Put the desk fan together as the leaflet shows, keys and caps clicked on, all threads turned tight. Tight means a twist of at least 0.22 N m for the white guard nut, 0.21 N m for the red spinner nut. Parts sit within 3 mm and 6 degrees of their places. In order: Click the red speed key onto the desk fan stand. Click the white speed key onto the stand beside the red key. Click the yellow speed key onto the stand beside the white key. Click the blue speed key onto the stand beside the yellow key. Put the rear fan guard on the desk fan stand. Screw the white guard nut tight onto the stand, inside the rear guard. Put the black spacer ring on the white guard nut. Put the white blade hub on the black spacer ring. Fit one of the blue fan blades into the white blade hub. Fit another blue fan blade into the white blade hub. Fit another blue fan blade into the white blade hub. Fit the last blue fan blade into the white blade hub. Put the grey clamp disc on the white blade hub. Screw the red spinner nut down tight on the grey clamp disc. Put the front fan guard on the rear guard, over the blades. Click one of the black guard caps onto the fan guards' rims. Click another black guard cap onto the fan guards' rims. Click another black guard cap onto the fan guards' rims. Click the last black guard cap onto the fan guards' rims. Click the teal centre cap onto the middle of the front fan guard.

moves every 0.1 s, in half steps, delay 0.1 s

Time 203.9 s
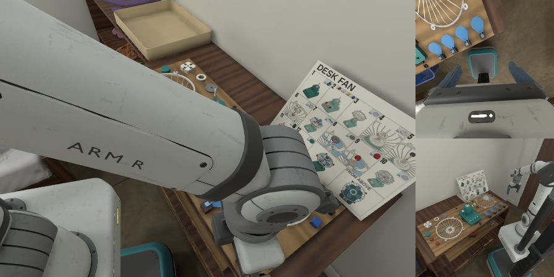C551 R513601276500600499523499403110e431499272

hold
B500500502
B500500506
B500500514
B500500524
B500500534
R499500502 B500500542
B500500550
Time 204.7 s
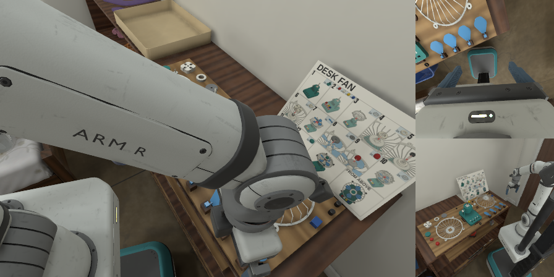C551 R512601280500600499527499404110e431499272

B500501560
B500501567
R500500500 B501501575
R500500503 B501502583
B500501590
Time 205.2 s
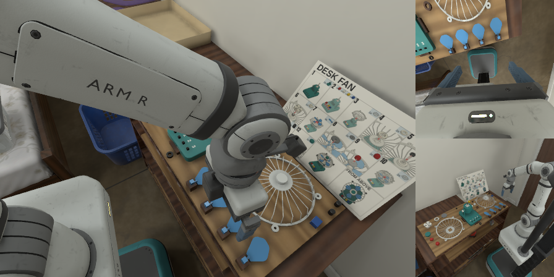C551 R509601295500600499541499409110e430499276

B500502596
B501503601
R501502506 B501503606
R500500500500498500500 B500502611
B501505613
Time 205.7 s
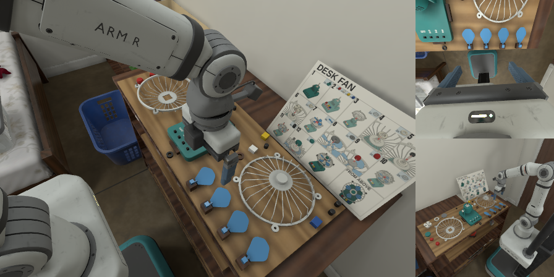C551 R499602320500600499563499422110e427499280

B501505614
B497502614
B499506613
B500509608
B497505607
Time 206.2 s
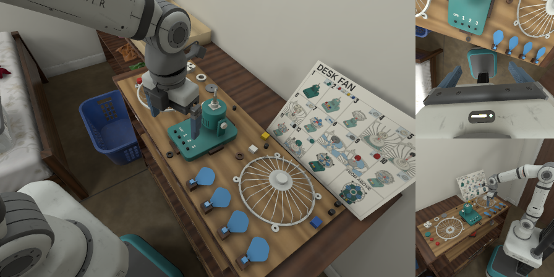C551 R478601346501600500585500447110e422499287

B497506611
B502512603
B501509600
B501506598
B505510594
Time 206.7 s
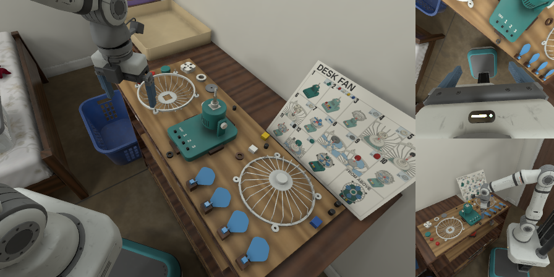C551 R448602365501600499597499477110e416499288

B505511586
B500505576
B502508576
B503511570
B499507564
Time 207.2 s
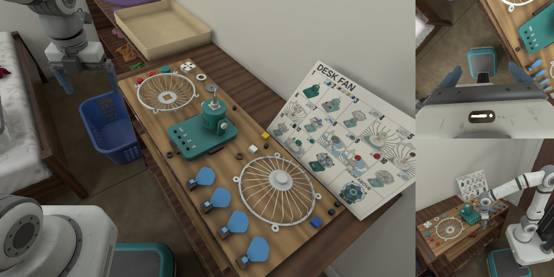C551 R421601371500600501600500506110e409499291

B498508562
B498512554
R490504507 B497511553
R506500499500502500500 B497510549
B498512541
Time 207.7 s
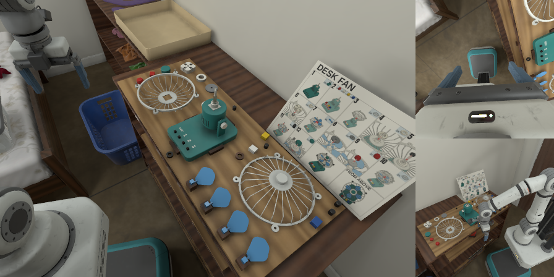C551 R402602374501600500597499523110e406499292

B498512532
B497512525
B497512516
R500500500 B500513509
B508513505
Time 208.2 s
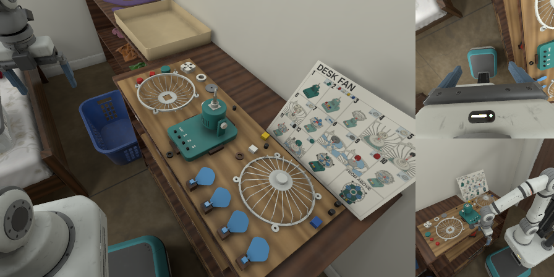C551 R394601373501600500595499530110e404499292

B519513497
B529511485
B535510480
B538509478
B538508477
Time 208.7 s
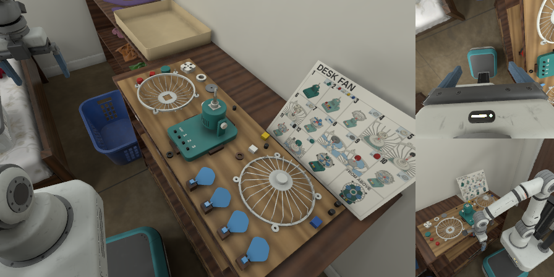C551 R385602388501600500594499534110e397499309

B534508476
B527507475
R502498497 B517507474
R502498497 B507507474
B500506474
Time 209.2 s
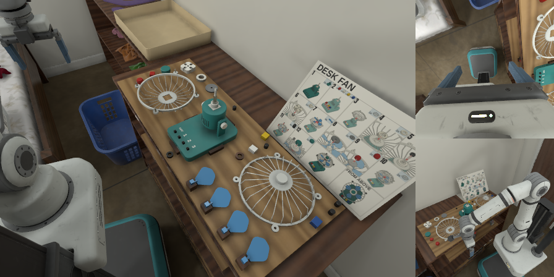C551 R381602402501600500594499533110e393499321

B498506471
B498505464
B499505453
R502500501 B498505440
B498505428
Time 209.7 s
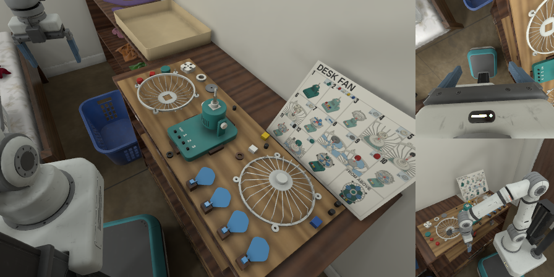C551 R391601403501600500597499523110e395499322

B498504418
B499504407
R503500500 B499504398
B499503392
B500502388
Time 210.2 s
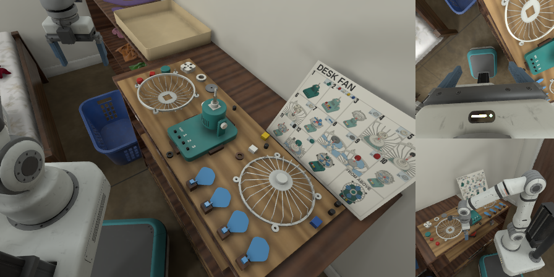C551 R411601402501600500600499504110e399499321

R502502501500502500500 B501501385
B500502384
B500501387
B502498396
B502498404
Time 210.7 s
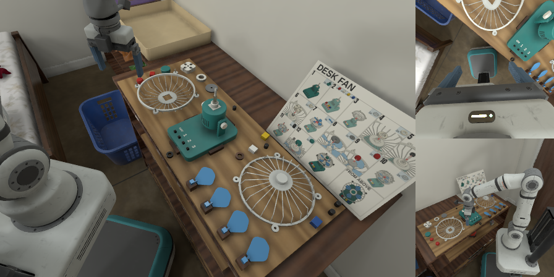C551 R440601393501600500597499474110e405499320

B499501414
B500498428
R502500501 B501496443
B500498454
R490496500500498500500 B501497467
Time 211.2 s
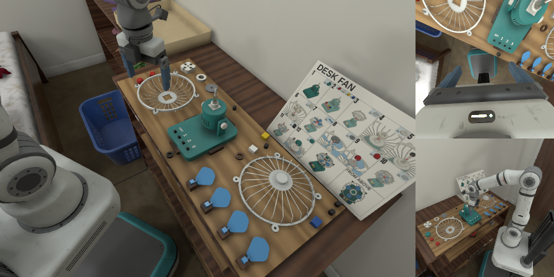C551 R461602383501600500589499454110e409499318

R496498499 B503496477
B508496473
B513496466
B514496464
B509497475
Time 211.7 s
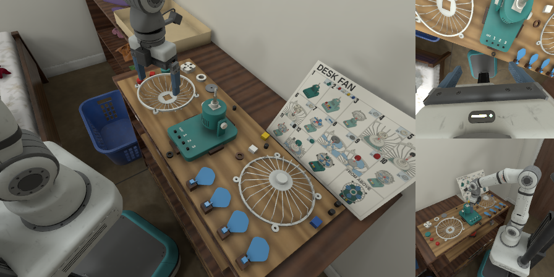C551 R468601379501600500585499447110e413499320

hold
R496498499
hold
hold
R500502500 B500500500
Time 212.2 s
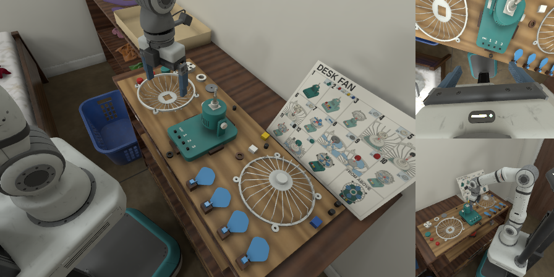C551 R472601379501600500583499444110e414499321

R498512499e500514500
R500528500e500530500
R500536500e500538500
R500532500e498534499
R500520500e498522499
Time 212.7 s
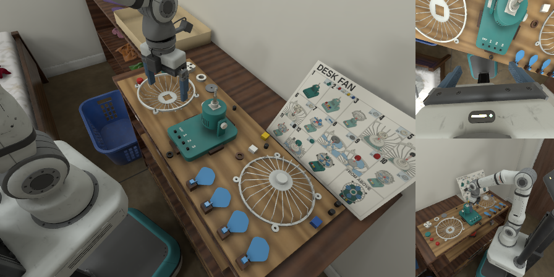C551 R472607379500600499583499443110e415504322

hold
hold
hold
hold
R499488502
R497480508500502500500
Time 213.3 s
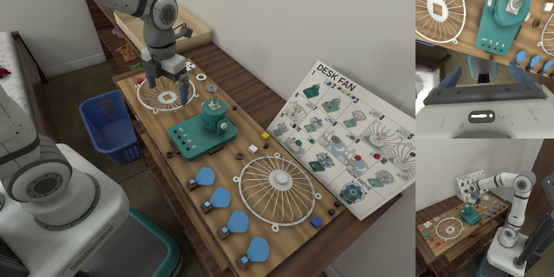C551 R472609379501600500582499443110e414507321

R491492526500508500500
R483512545500512500460
R477526568500518500460
R471534581500522500460
R468538589500524500460
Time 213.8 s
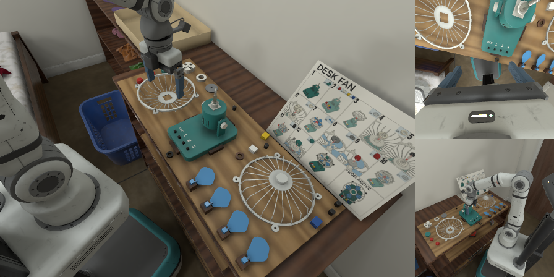C551 R469610389501600499577499436107e417507326

R467540590502526501460
R466540592502526501460
R466540592502526501460
R467540593503524500500
R468540591503524500500
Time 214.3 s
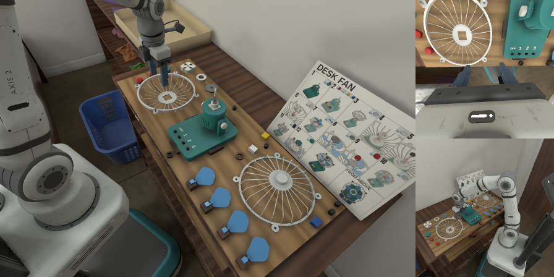C551 R459622416500600499558499418057e424513349

R467540590502526501500
R467540590502526501500
R468542591500524500500
R468542591500524500500
R467542590503526500500
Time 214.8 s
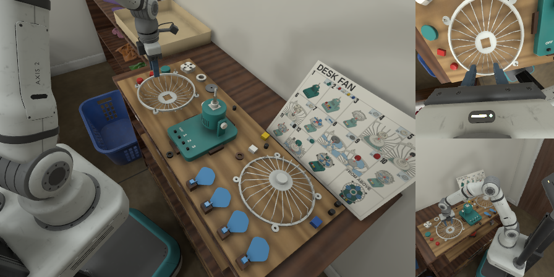C551 R451632438501600499539499408040e425522366

R468542589503526500500
R468542589502524501500
R468542589502524501500
R473538580503522500500
R477534568503518500500
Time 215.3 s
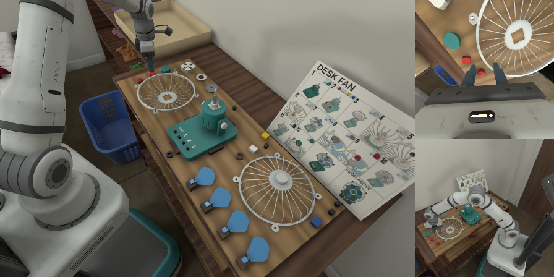C551 R441645465500600500514500401040e423540389

R484530548500512500500
R490528530500508500500
R495530514
R499532504
R500522500
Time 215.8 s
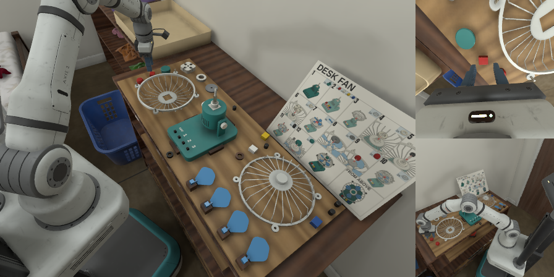C551 R437653475501600500505500400040e422549396

hold
hold
R500498500
R502502501500502500500
R503516502500508500500
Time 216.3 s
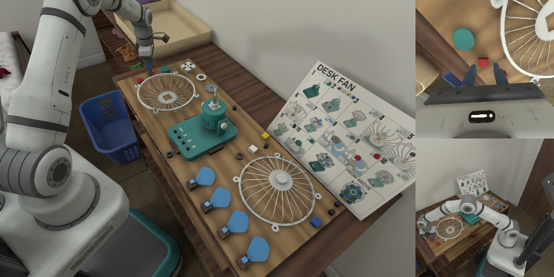C551 R438655475501600500505500400040e423549396

R505528504501514498500
R505532504501510498500
R502526501
R500514500
hold
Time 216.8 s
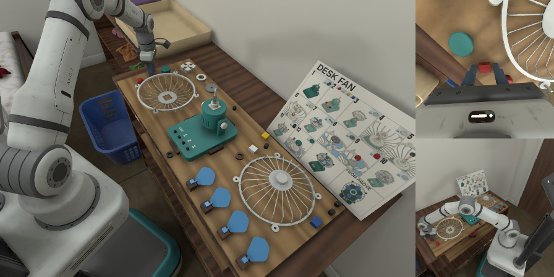C551 R438662475501600500498500400040e423553398

hold
R500498500500500500461
hold
hold
hold
hold
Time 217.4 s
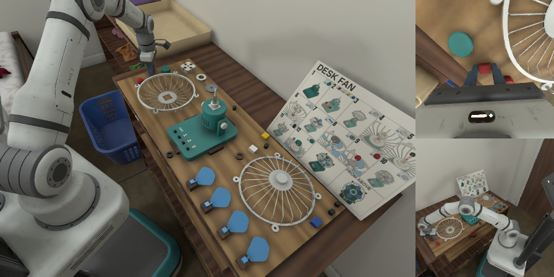C551 R438662475501600500498500400026e423553398

hold
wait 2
R501470496500502500500
R503440490
R509426474502508501500
R517432455500514500500
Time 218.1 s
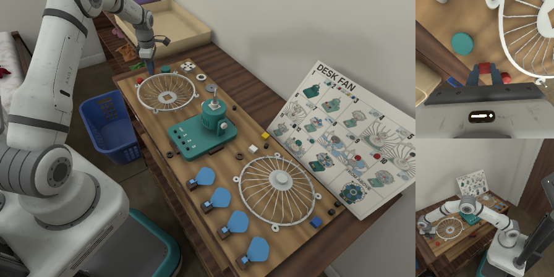C551 R439654474501600501497501400025e423546394

R525442434499520502500
R531452416499524502500
R536468407500528500500
R536480402498530499500
R538490401498530499500
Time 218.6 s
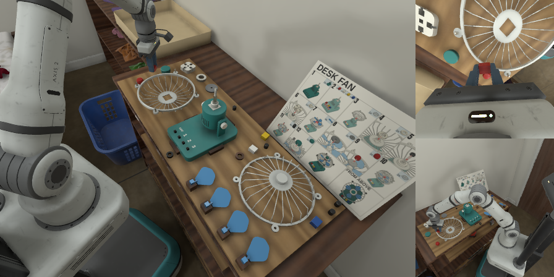C551 R447641453501600501475502403025e426529376

R540496400499530502500
R540500400499532502500
R538504401498532499500
R536510402498530499500
R538512401500530500500
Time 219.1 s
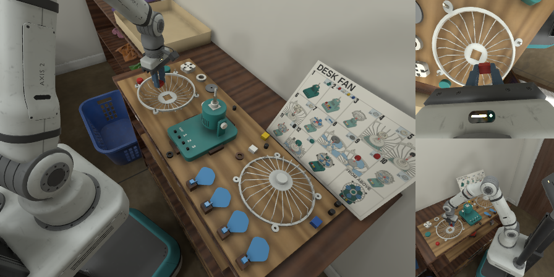C551 R456641428501600501450501413025e428521363

R539514402500530500500
R536516402498528499500
R536520402497528500500
R537520405500528500500
R534520415500526500500
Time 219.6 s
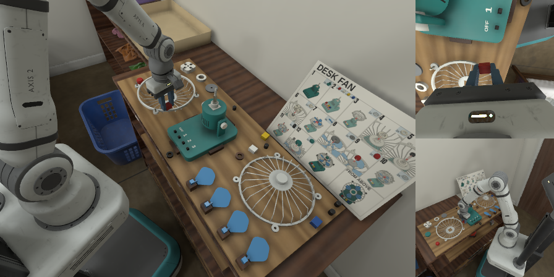C551 R466645401500600501428501430025e432516351

R527520430498522499500
R519520452498516499500
R510518470498510499500
R505512486
hold
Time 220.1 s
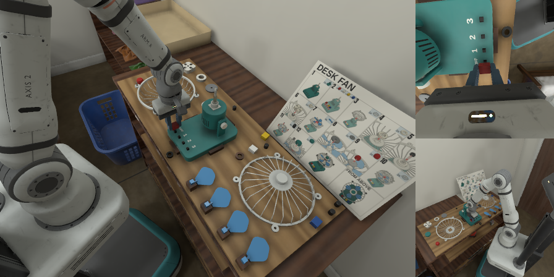C551 R473651384501600501417501445025e437516346

hold
hold
R499502502
R500506500
R500510500
R500512500
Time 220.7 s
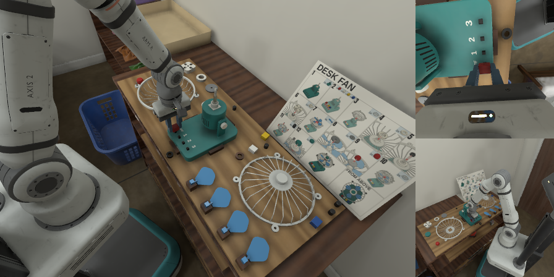C551 R473652384501600501417501445025e437516346

R498514499
R498514499
R499518502
R500516500
R500512500
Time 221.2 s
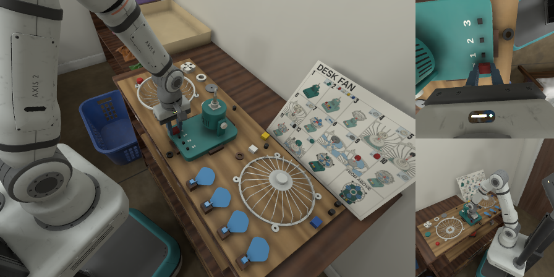C551 R473655384501600501417501445025e439517349

hold
R499506502
R499500502
R499496502
R499494502500500500500
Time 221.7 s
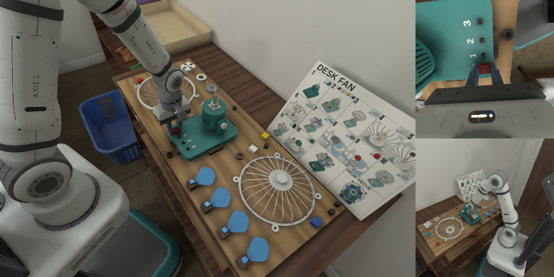C551 R473656384501600500417501445025e439517349

R499492502
hold
hold
hold
R500498500
R500500500500500500511
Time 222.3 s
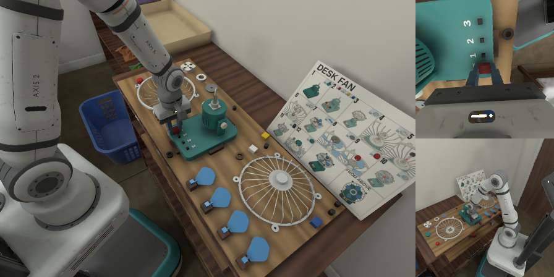C551 R473655384501600500417501445025e439517349

hold
R500498500
hold
R498498499
R500480500
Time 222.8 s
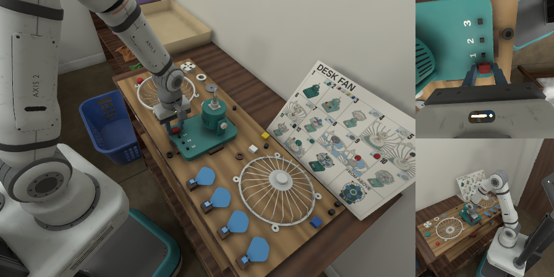C551 R473655384501600500417501445036e439517349

R502462497500498500497
R512464484500490500500
R527476468500478500500
R546482449500462500500
R561480433500448500500
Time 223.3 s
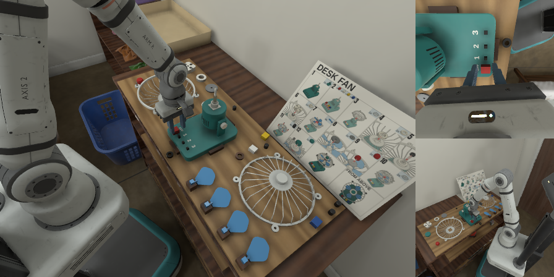C551 R479647377501600500427501432033e437514341

R571478429500440500500
R579480432498434499500
R586482442498432499500
R592486454498430499500
R597490471498430499500
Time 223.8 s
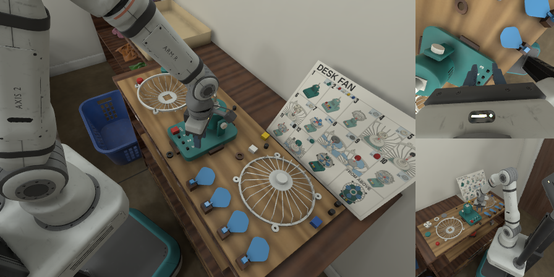C551 R498642362500600501473501404033e442514334

R600494488498430499500
R602500507498430499500
R604506521498430499500
R601514532498434499500
R594524538498440499500
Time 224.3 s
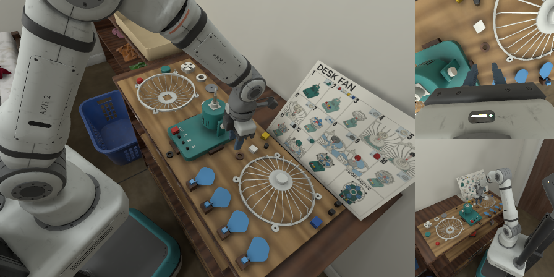C551 R526642362500600500538500408033e458522335

R576538535500450500500
R558546529501462498500
R535546517501478498500
R516540509501490498500
R505522504
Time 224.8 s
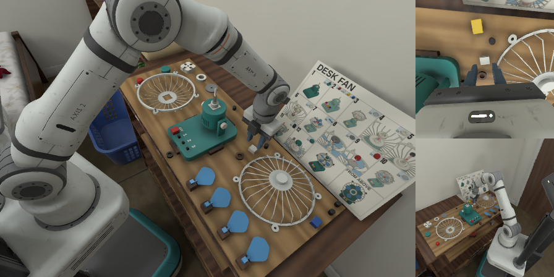C551 R543654369500600499569500428033e475537342

hold
hold
R500500500
hold
R500510500500498500500
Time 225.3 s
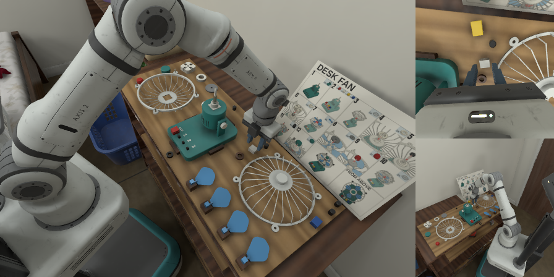C551 R543655370500600500569499428033e476538343

R498526499
R500536500500498500500
R500532500
R499518502
hold
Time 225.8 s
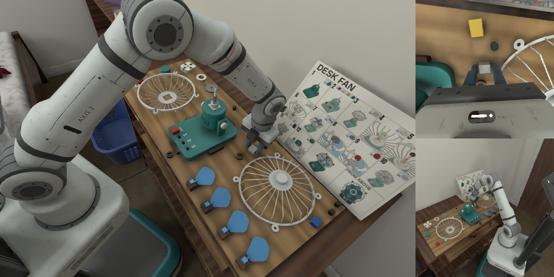C551 R543662370500600500570500429033e478541344

R500502500
R498500499500500500467
hold
R500498500
hold
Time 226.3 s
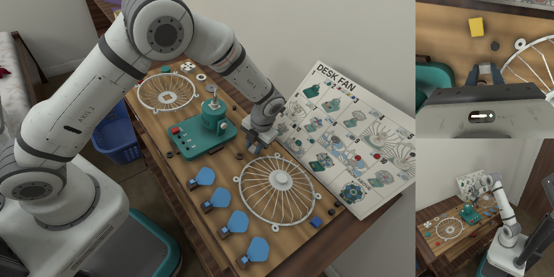C551 R543662370501600500570499429026e478541344

hold
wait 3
R498474499500498500500
R492448497500494500500
R475438494500486500500
R457444490499476502500
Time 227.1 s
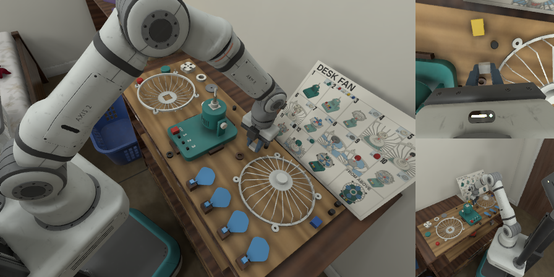C551 R542657369501600500571499430025e476538343

R437452487499464502500
R419462484500454500500
R408474486500446500500
R403484489499442502500
R401494498499442502500
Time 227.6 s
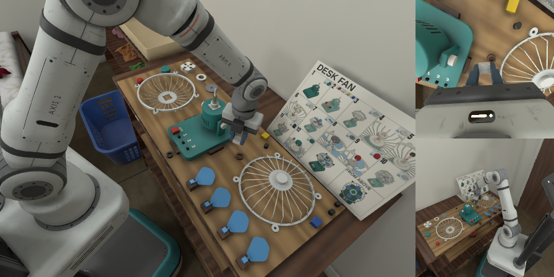C551 R521645366501600500594499466025e457522338

R402500506502442501500
R404504515502442501500
R405508523499442502500
R409512531499442502500
R413514535502446501500
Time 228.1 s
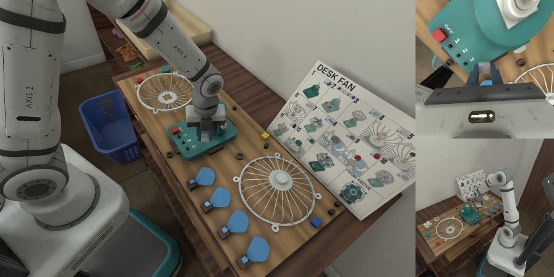C551 R494646370501600499598500521025e443515338

R427514533502454501500
R441514528502462501500
R459516521502474501500
R476516512500486500500
R491510506500494500500
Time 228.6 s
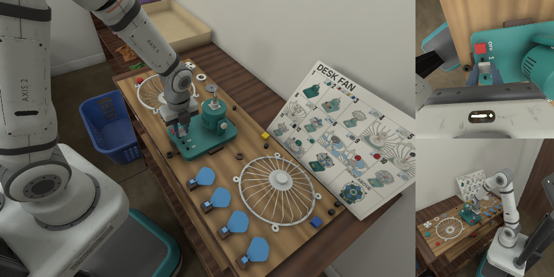C551 R478650377500600500584500554025e438515342

hold
hold
hold
R500506500
R499510502
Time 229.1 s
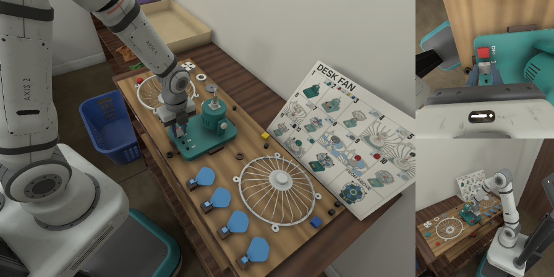C551 R477651378500600500583500556025e439515343

R499512502
R500512500
R500514500
R500516500
R500516500
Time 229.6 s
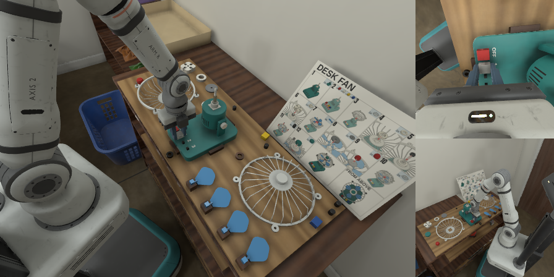C551 R477655378500600500583500555025e441517345

R501514498
R500512500
hold
R500506500
R500500500
